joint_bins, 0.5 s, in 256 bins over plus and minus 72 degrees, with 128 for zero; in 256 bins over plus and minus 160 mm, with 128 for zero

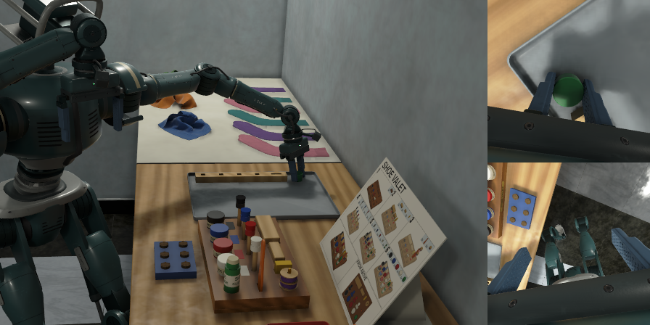R joints 123 30 -82 91 -59 112 -105, 397 -117 399, 0 0 -100, -10 -100 0, 110. L joints 78 92 -104 57 -65 56 -36, 321 734 20, 25 3 -97, 10 -99 0, 35. Torso joints 358. Base. Camera 1449 -822 859, -61 69 -39, 73 68 5

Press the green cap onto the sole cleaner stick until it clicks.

128 128 128 128 128 128 128 255 134 136 143 150 106 140 150 0 128 128 128 128
